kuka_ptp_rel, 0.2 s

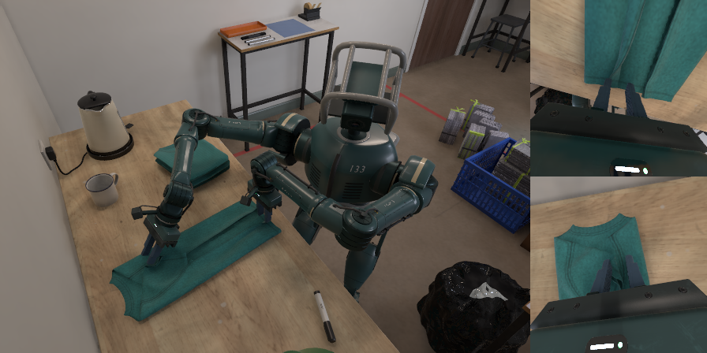R joints 114 50 -114 91 -107 65 -117, 617 -328 928, 57 -18 -81, -30 -95 0, 26. L joints 101 -11 -82 90 101 -95 84, 302 -147 921, 0 0 -100, -30 -95 0, 26. Torso joints 262. Base. Camera 921 275 1767, -61 -41 -67, -56 83 0

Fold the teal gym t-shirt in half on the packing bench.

R: PTP_REL {A1 0.33, A2 -0.55, A3 0.41, A4 -0.46, A5 0.54, A6 0.60, A7 -0.24}
L: PTP_REL {A1 0.39, A2 0.44, A3 0.56, A4 0.34, A5 0.45, A6 -0.52, A7 0.06}
